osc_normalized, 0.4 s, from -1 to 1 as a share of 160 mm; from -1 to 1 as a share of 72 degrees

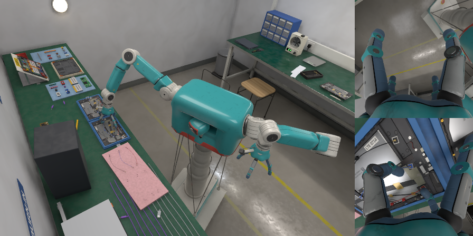R 232 -643 20, 14 -4 -99, -97 17 -15, 46, tips 0 -32 112, 96 0 109, 0 28 110, -96 0 108. L 270 343 338, 0 0 -100, 0 -100 0, 126, tips 0 73 123, 73 0 123, 0 -73 123, -73 0 123. Base. Camera 1032 364 1181, -65 -37 -67, -55 84 7

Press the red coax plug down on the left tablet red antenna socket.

[0.045, 0.172, 0.171, 0.016, 0.022, -0.314, 0.10, 0.000, 0.000, 0.000, 0.000, 0.000, 0.000, 0.000, -0.033, -0.027, 0.000, 0.000, 0.000, 0.002, 0.000, 0.000, 0.000, 0.000, 0.000, -1.00, 0.000, 0.000, 0.000, 0.000, 0.000, 0.000, 0.000, 0.000, 0.000, 0.000, 0.000, 0.000, 0.000, 0.000, 0.000]
